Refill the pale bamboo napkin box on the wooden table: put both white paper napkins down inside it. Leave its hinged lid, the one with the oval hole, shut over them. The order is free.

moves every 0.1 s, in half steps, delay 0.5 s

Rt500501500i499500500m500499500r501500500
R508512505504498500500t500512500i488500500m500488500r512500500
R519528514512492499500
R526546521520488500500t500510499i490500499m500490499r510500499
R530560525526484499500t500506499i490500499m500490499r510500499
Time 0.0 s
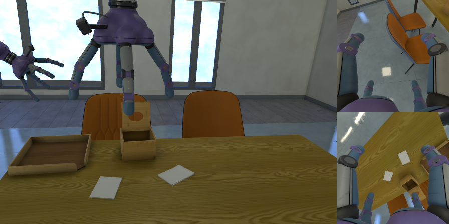C519 R476537394500600500476500597195t500390679i609500679m500609679r391500679 L350576576579558517548457424195t500610679i610500679m500390679r390500679

R530568525529482495500t500505500i489500500m500489500r511500500
R526572525531482493500t500505500i488500500m500488500r512500500
R522574522533484491500t500507500i487500500m500487500r513500500
R518574520533484489500t500508500i488500500m500488500r512500500
R510572517531486487500t500509500i488500500m500488500r512500500
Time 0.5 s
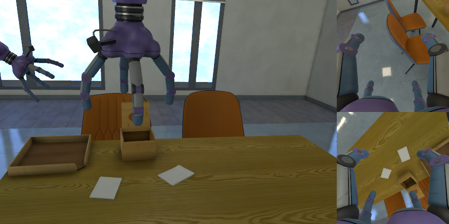C519 R480544398500599510469490595172t500404679i596500679m500596679r405500679 L350576576579558517548457424195t500610679i610500679m500390679r390500679

R504572517532488483500t500509500i488500500m500488500r512500500
R499568514530490481500t500509500i488500500m500488500r512500500
R493560509526492480500t500509500i488500500m500488500r512500500
R489556509524494480500t500509500i495500500m500495500r510500500
R485556509524496478500t500511500i495500500m500495500r505500500
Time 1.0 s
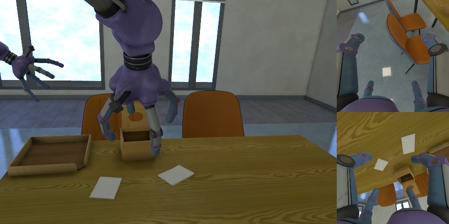C519 R486565405503592540452466581139t500416679i575500679m500575679r425500679 L350576576579558517548457424195t500610679i610500679m500390679r390500679

R481554508523498474500t500512500i496500500m500496500r503500500
R477546508521502474500t500507500i499500500m500499500r501500500
R476540504517506474500t500505499i489500498m500489498r511500498
R472536501511508473500t500504500i498500500m500498500r501500500
R468532497507512471500t500508499i490500498m500490498r510500498
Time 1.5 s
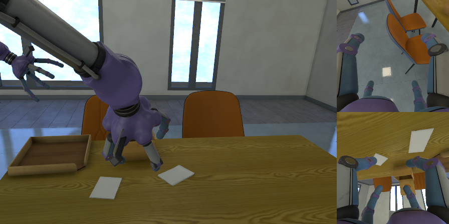C519 R485580408513579559440459569112t500430679i562500679m500562679r441500679 L350576576580558517548457424195t500610679i610500679m500390679r390500679

R464528496501514468500t500502501i503500501m500503501r496500501
R462524496495518469500i504500501m500504501
R462522496487520473500r494500501
R456520496476522474500
R452518495468522477500
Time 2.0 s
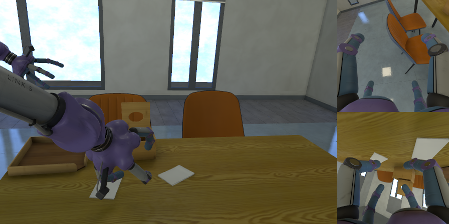C519 R479591410536563569433467566090t500443678i553500678m500553678r447500678 L350576576580558517548457424195t500610679i610500679m500390679r390500679

R458510498465518485500
R474502501465512490500
R484500502464508494500
R492500503464508498500
R500500504464508500500
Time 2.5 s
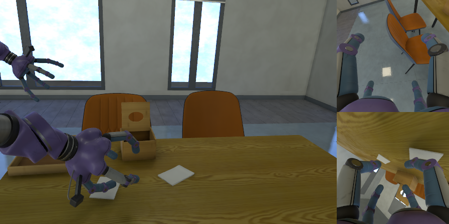C519 R471595408559559556438488577094t500443679i557500679m500557679r443500679 L350576576580558517548457424195t500610679i610500679m500390679r390500679

R505502509466506503500
R509506511465506507500
R509508515467506509500
R506510519471506509500
R504510517475506510500
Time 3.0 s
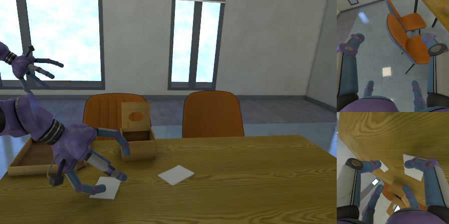C519 R466597407567569528446519582095t500443679i557500679m500557679r443500679 L350576576579558517548457424195t500610679i610500679m500390679r390500679

R503508514481504508500
R501506512487502505500
hold
hold
hold
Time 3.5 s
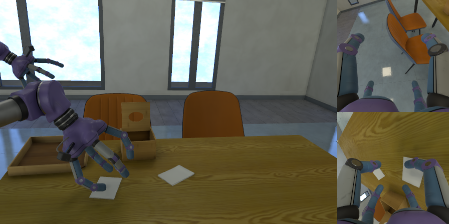C519 R467599411561579502447539575095t500443679i557500679m500557679r443500679 L350576576579558517548457424195t500610679i610500679m500390679r390500679

hold
R498518500t500506500i495500500m500495500r505500500
R494534499
R492538499t500506500i495500500m500495500r505500500
R494530499t500506500i495500500m500495500r505500500
R496518500t500506500i495500500m500495500r505500500
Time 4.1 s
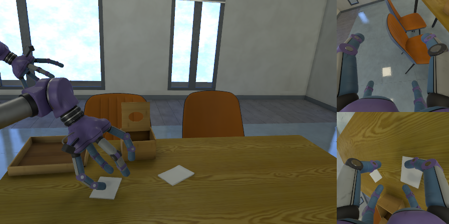C519 R467600412559581497447542573095t500443679i557500679m500557679r443500679 L350576576579558517548457424195t500610679i610500679m500390679r390500679

R496510500500500502500t500506499i496501500m501496500r505500500
R496508500t500506500i496502501m502496501r505500500
R496508500t500505500i497502501m502497501r505500500
Rt500505500i497502501m502497501r505500500
R498506498t500505500i496502501m502496501r505500500
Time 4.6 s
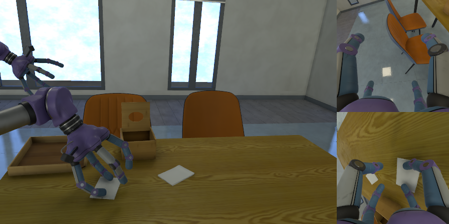C519 R466607412559580497447542573077t500452679i549498678m498549678r450500679 L350576576579558517548457424195t500610679i610500679m500390679r390500679

R496508500t500505500i496502501m502496501r505500500
Rt500505500i496502500m502496500r505500500
R496506500t500505500i496502500m502496500r505500500
R496506498t500505500i497502501m502497501r505500500
R496506500t500505500i497502501m502497501r505500500
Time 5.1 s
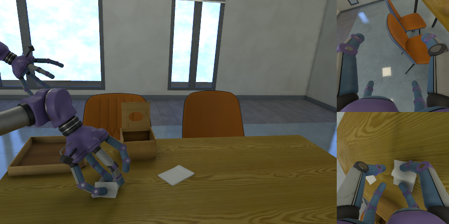C519 R465608412559581497446542573060t500461679i540498678m498540678r457500679 L350576576579558517548457424195t500610679i610500679m500390679r390500679

Rt500505500i497502501m502497501r505500500
R498506500t500505500i497502501m502497501r505500500
R496506498t500505500i497502501m502497501r505500500
R496506500t500505500i496502501m501496501r505500500
R496506500t500505500i496502501m501496501r505500500
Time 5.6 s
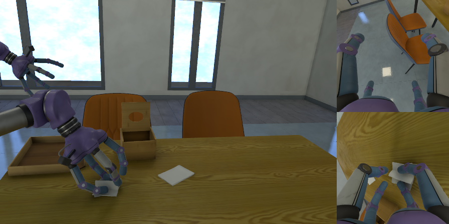C519 R464608412559581497446542573045t500468679i533498678m498533678r464500679 L350576576579558517548457424195t500610679i610500679m500390679r390500679

R496506500t500505500i496502501m501496501r505500500
Rt500505500i496502501m502496501r505500500
R496504500t500505500i496501501m502496501r505500500
R496506500t500505500i495501500m502495500r506500500
R496506500t500505500i495501500m501495500r506500500
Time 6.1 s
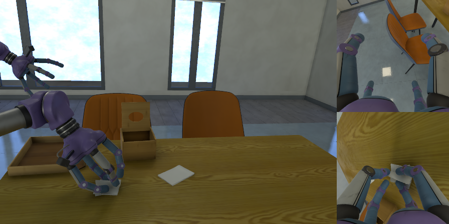C519 R463609412559581497446542573027t500477679i524498678m498524678r472500679 L350576576579558517548457424195t500610679i610500679m500390679r390500679

Rt500505500i495501500m501495500r506500500
R496504500t500505500i496501501m501496501r506500500
R496504500t500506499i495501500m501495500r506500499
R496506500t500507499i494502500m502494500r507500499
Rt500508498i493502500m502493500r508500498
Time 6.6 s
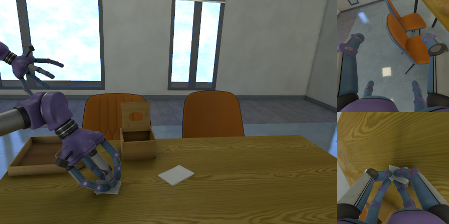C519 R462610412559581497446542573011t500485679i515499678m499515678r480500679 L350576576579558517548457424195t500610679i610500679m500390679r390500679

R496508500t500510499i491502500m502491500r509500498
R496510500i490503499m503497498r511500499
Rr513500498
Rt500512495m503495497r514500497
Rt500516492i487503493m503485495r515500490
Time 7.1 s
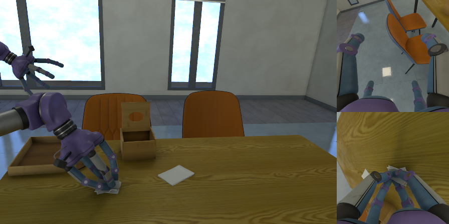C519 R461610412559581497447542573003t500488682i512497681m497511681r484500681 L350576576580558517548457424195t500610679i610500679m500390679r390500679

R498510498t500521490i481503490m503479492r521500486
R498498498t500523489i476503488m503476489r524499484
R498482498r523499485
R500460500m502477487
R502440504500498500500t500518491i480503490m501481490r519498489
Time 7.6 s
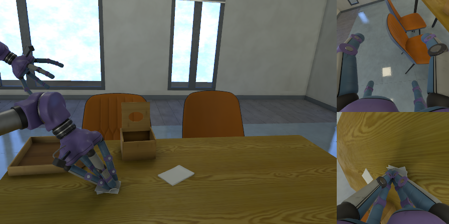C519 R461610413560580497447542573005t500487685i509497683m497512682r486500685 L350576576580558517548457424195t500610679i610500679m500390679r390500679

R503426508500496500500t500515493i484503492m501486493r514498492
R505416511500496500500t500517492i482503491m501484492r516498491
R506408517500494500500t500518492i481503491m502482491r518498490
R508402525500492500500t500519491i479503489m501480490r520498489
R509402533500490502500t500520490i477503488m501478489r521498488
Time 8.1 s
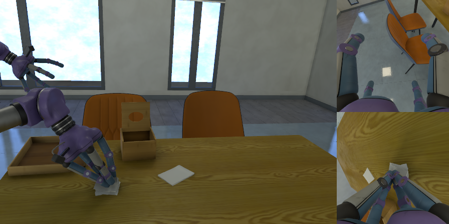C519 R461606412559581497446542573001t500489684i511497684m499510684r487502682 L350576576579558517548457424195t500610679i610500679m500390679r390500679

R512406539500490502500t500521489i476502487m502476487r523498487
R517412550500490500500t500522489i475502486r523498486
R518418560500490500500t500520490i477503488m501479489r521499488
R521428572500488500500t500517492i482503492m501484492r516499491
R524440579498488500500t500516493i484503493m501485493r515499492
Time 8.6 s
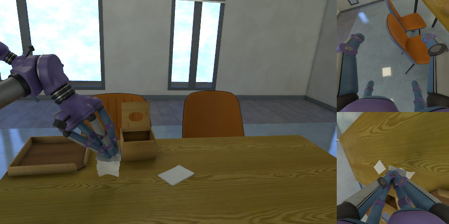C519 R462580417559581501442542570002t500489684i511498684m498510684r487502682 L350576576579558517548457424195t500610679i610500679m500390679r390500679

R526456587500490498500
R525470593500490498500i483502492m501484492
R525486593500492498500t500517492i481502491m502482491r517498491
R525498591500492498500t500518491i480502490m502480490r519498489
R522508581500494498500t500520491i478502489m502478489r520498489
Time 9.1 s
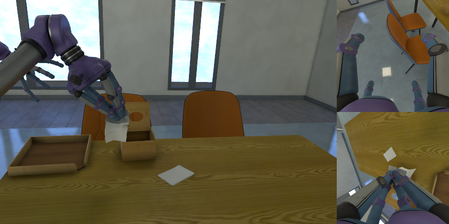C519 R466560431558581507435541564002t500489684i511497684m499510684r487502682 L350576576579558517548457424195t500610679i610500679m500390679r390500679

R520514566500494498500t500521490i477502488m502477488r522498488
R517516552t500522489i475502487m502475486r523498486
R512514539502498498500
R506510521
Rt500520490i478502489m502477488r521498488
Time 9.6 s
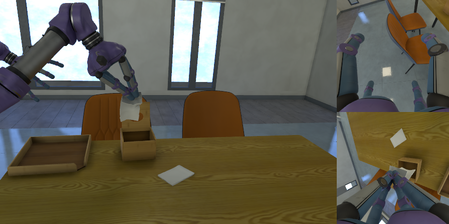C519 R473553455557581511430541558002t500489684i511498684m498511684r487502682 L350576576579558518548457424195t500610679i610500679m500390679r390500679

Rt500516492i483502492m502482491r516498491
Rt500515493i485501493m502484492r515498492
hold
hold
hold
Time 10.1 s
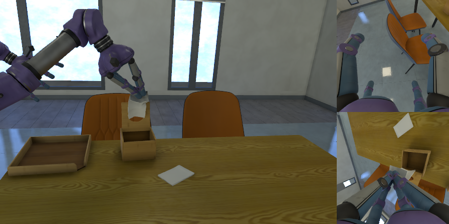C519 R477556468557581513428542556002t500489684i510498684m498511684r487502682 L350576576579558517548457424195t500610679i610500679m500390679r390500679

hold
hold
hold
hold
R504524500
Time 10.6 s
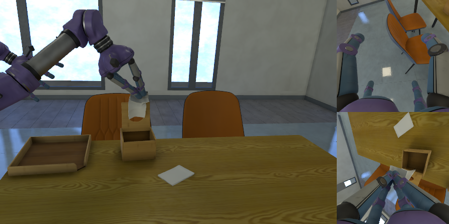C519 R477556468558581513428542556003t500489684i510499684m498511684r487502682 L350576576579558517548457424195t500610679i610500679m500390679r390500679

R506548501
R506570501i484501493m502483492
R504578500500498502500m502484492
R504576500501498510500m502483492
R504566500502500520500t500517492i482502491m502481491r517498491
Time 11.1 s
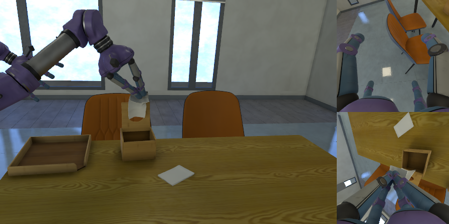C519 R477556468558581514429542556003t500489684i510499684m498511684r487502682 L350576576579558517548457424195t500610679i610500679m500390679r390500679

R504556502503500528500t500518492i480502490m502480490r519498490
R504550500503498534500t500519491i478502489m501478489r520498489
R502548500502496536500t500520490i476502487m501476487r522498487
R498548502504496539500t500521489i474502486m501475486r523497486
R496548504504496539500
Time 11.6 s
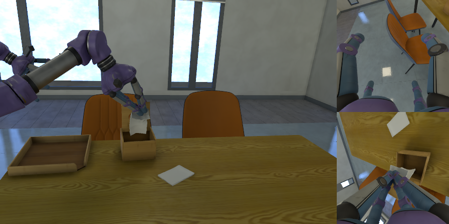C519 R479573468555583514427539556002t500489684i511498684m498511684r487502682 L350576576579558517548457424195t500610679i610500679m500390679r390500679

R498548502502496536500t500521490
R500546502503494534500
R500542502503494530500
R500534500504496522500r523497487
R500526500503498512500
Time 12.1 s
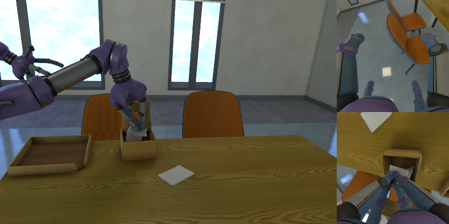C519 R478590469524596517417511555002t500490684i511498684m499511684r488503682 L350576576579558517548457424195t500610679i610500679m500390679r390500679

R500514498501500506500t500519490i477501488m501477488r521497488
R500506500500500502500t500515493i482501492m501482492r516497492
R500500500i484501493m501484493r514497493
Rt500515493
hold
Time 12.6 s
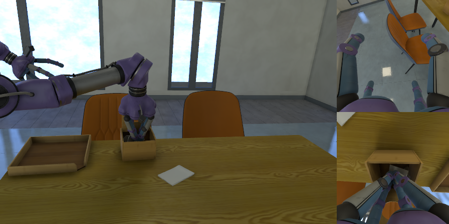C519 R477601470497598520415487551002t500490684i511499684m499511684r488503682 L350576576579558517548457424195t500610679i610500679m500390679r390500679

hold
hold
Rt500515493m502485493
Rt500510495i490502495m502490495r510498494
Rt500501497i500502496m502500496r501498496
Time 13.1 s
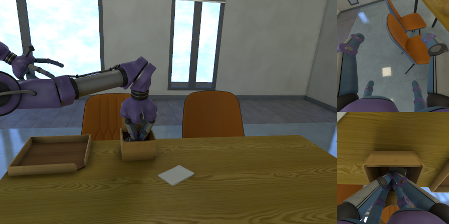C519 R477602469495598520415485551002t500489684i511498684m498510684r487502682 L350576576579558517548457424195t500610679i610500679m500390679r390500679

Rt500494495i508503497m502502494r492499499
Rt500492496i510503496m501507493r494499497
Rt500492496i513503498m501511496r495499498
Rt500497499i506502497m501510499r498499499
Ri500500498m500504501
Rt500501500i497499499m500499501r500500501
Rt500501500m500498501r501500500
Ri498500501
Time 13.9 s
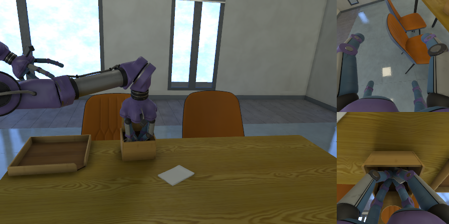C519 R477602470495598520415485551012t500482680i518500680m500514677r482500679 L350576576579558517548457424195t500610679i610500679m500390679r390500679

hold
Ri499500500
R500496500
R500482500
R500464498500500498500
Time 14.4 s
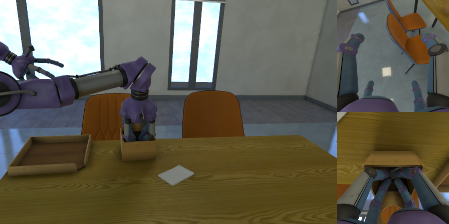C519 R476602470495598520415485551018t500481679i519500679m500519679r481500679 L350576576579558517548457424195t500610679i610500679m500390679r390500679

R500446496503502492500
R499438494506504484500
R499438490508506477500
R497440490511506473500
R497444488510506477500
R499452488508504481500
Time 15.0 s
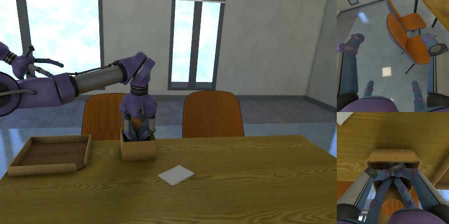C519 R477595469498598521415487552018t500481679i519500679m500519679r481500679 L350576576580558517548457424195t500610679i610500679m500390679r390500679

R501472494
R500492498
R500500500500500500500
hold
hold
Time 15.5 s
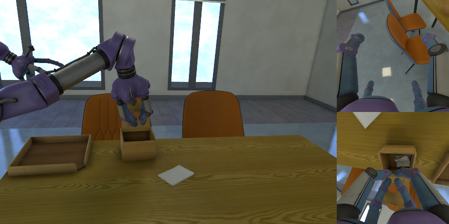C519 R477580467519594528417500555018t500481679i519500679m500519679r481500679 L350576576580558517548457424195t500610679i610500679m500390679r390500679

R517502486498510498500t500494500i506500500m500506500r494500500
R533504469497518494500t500482500i518500500m500518500r482500500
R542506460497526490500t500478499i529500500m500529500r471500500
R542506460495530487500t500477500i530500501m500530501r470500501
R542508462493534487500t500480500i520500500r480500500
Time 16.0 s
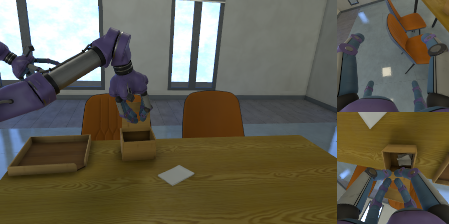C519 R477578466522593529417502556018t500481679i519500679m500519679r481500679 L350576576579558517548457424195t500610679i610500679m500390679r390500679

R540510462493534487500i510500500m500510500
R538512464491534487500t500494500
R538512466491534487500
R537514468489536487500
R537516470489536489500
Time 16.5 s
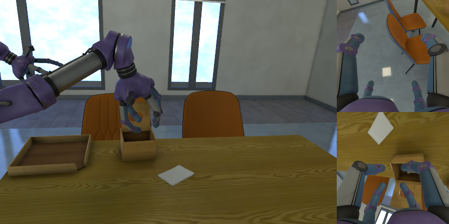C519 R487579457534592520431510571075t500454679i549500679m500549679r451500679 L350576576580558517548457424195t500610679i610500679m500390679r390500679

R535518469489534489500
R535520469487534489500
R535522469487534491500
R537526470487534493500
R539530468485534492500
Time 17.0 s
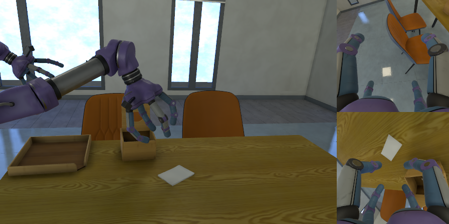C519 R498583446547588497462524589090t500445679i554500679m500555679r446500679 L350576576579558517548457424195t500610679i610500679m500390679r390500679

R539536468485534492500
R537540470486530495500
R533542471488526495500
R526540478492518497500
R517536486496510498500
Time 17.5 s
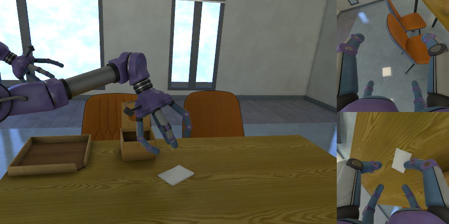C519 R509589436549582471494537593090t500445679i554500679m500555679r446500679 L350576576579558517548457424195t500610679i610500679m500390679r390500679

R509522491
R502508496500500500500
hold
hold
R500516504t500505500i495500500m500495500r505500500
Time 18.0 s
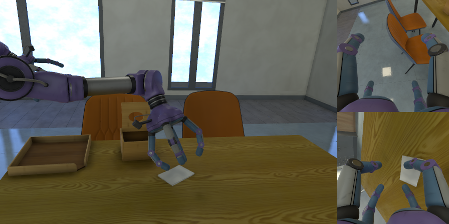C519 R516599429543578454514545588090t500445679i554500679m500555679r446500679 L350576576579558517548457424195t500610679i610500679m500390679r390500679

R497532506
R495534506t500505500i495500500m500495500
R498524502t500505500i495500500m500495500r505500500
R498514502t500505500i495500500m500495500
R498510502t500505500i495501500m501496500r504500500
R498508502t500505500i496501500m501496500r504500500
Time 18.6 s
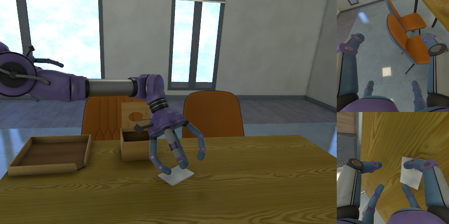C519 R517602428543577454515545588088t500446679i553500679m500554679r447500679 L350576576579558517548457424195t500610679i610500679m500390679r390500679

R498508502t500505500i496502501m501497501r504500500
R496506502t500505500i497502501m501497501r504500500
R496506502t500505500i497502501m502497501r504500500
R496508502t500505500i496501500m502496500r504500500
Rt500505500i496501500m502496500r504500500
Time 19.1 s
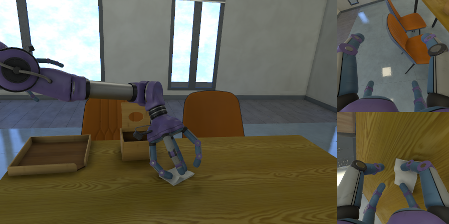C519 R516607429543577454515545588070t500455679i544498678m499544678r454500679 L350576576579558517548457424195t500610679i610500679m500390679r390500679

R496506502t500505500i496501501m502497501r504500500
R496506502t500505500i497501501m501497501r504500500
R496506502t500505500i496502501m501497501r505500500
R496506502t500505500i496502500m501496500r505500500
R496506502t500505500i496501500m501496500r505500500
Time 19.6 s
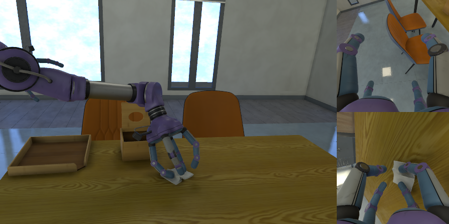C519 R516608430543577454515545588054t500463679i536499678m498537678r460500679 L350576576579558517548457424195t500610679i610500679m500390679r390500679

R498506502t500505500i496501500m501497500r505500500
R498506504t500505500i497501501m501497501r505500500
Rt500505500i497501501m501498501r505500500
R496506502t500505500i497501501m502497501r505500500
R496506502t500505500i496501500m502497501r505500500
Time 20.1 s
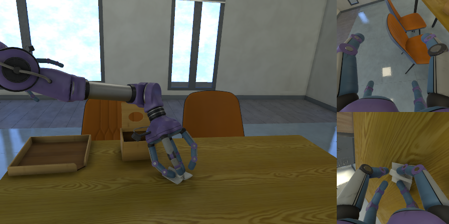C519 R515609430543577454515545588037t500472679i527499678m499529678r467500679 L350576576579558517548457424195t500610679i610500679m500390679r390500679

R496506502t500505500i496501500m502497501r505500500
R496506502t500505500i496501501m502497501r505500500
R496506502t500505500i496501501m502496501r505500500
R496506502t500505500i496501501m501496501r506500500
R498506502t500505500i495501500m501496501r506500500
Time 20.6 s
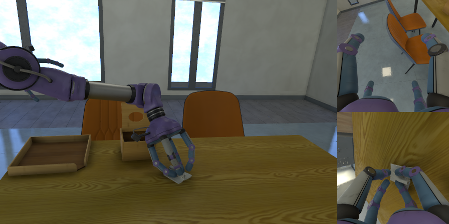C519 R514609431543577454515545588022t500480679i521499678m498522678r474500679 L350576576579558517548457424195t500610679i610500679m500390679r390500679

R498506502t500506500i495501500m502496501r506500500
R496506502t500506499i494501499m502495500r506500499
R496508500t500508499i493502499m502494500r507500499
R496508500t500509499i491502501m502493499r508500499
Ri491502499m502497498r509500498
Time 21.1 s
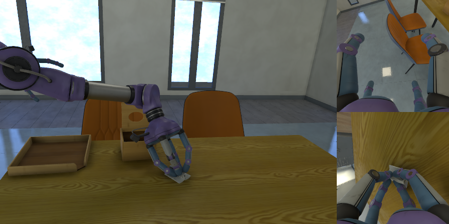C519 R514610432544577454514545588009t500487679i514499679m498515679r481500679 L350576576579558517548457424195t500610679i610500679m500390679r390500679

Ri490502497r511500499
R496510498m503497497r511501499
R496496498t500512495i491502497m503492497r511501497
R496480500t500516492i485502493m503486493r513501490
R498456500500496500500t500520490i478501488m502480489r518499486
